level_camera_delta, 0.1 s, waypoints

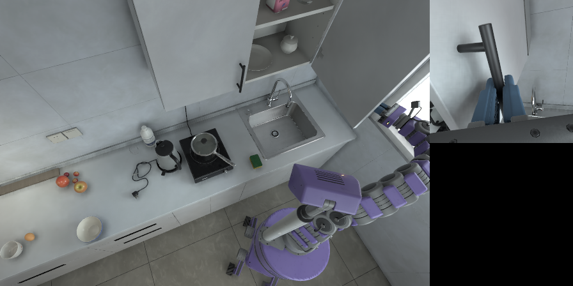R 689 809 638, -63 9 77, 78 0 63, 12. Base. Camera 2343, 1 88 47, 100 -1 0

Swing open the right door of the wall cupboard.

R533498517500504501488 B500501500
